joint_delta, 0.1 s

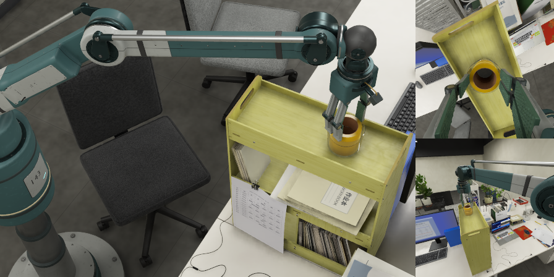R joints -8 55 85 0 90 -133, 1153 160 108, 0 0 -100, -62 -78 0, 83. Torso joints 384. Camera 1241 -1063 1583, -24 57 -79, 95 31 -7

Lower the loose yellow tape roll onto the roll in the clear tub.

R500500502500501500490
